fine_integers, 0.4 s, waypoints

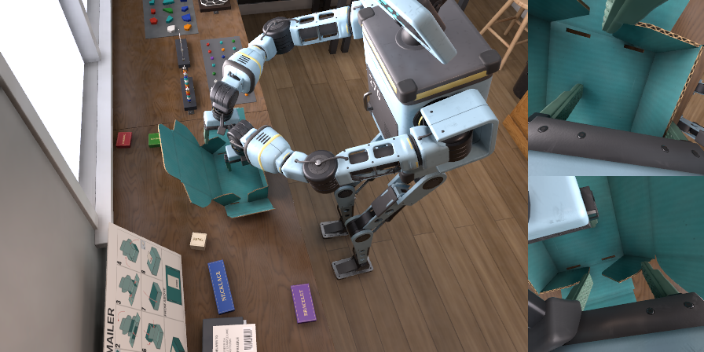R 590 -136 82, 14 1 -99, 99 5 14, 80. L 513 -55 20, -7 -16 -99, -100 -6 8, 102. Base. Camera 662 831 1252, -14 -55 -82, -98 20 3
58995,-13561,8228,20993,22017,1563,7952,51338,-5542,1988,21721,-20402,876,10221,0,0,0

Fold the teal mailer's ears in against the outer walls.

55708,-13780,7575,21970,23099,-805,8230,51266,-5348,487,21426,-20199,343,10341,-4,5,0
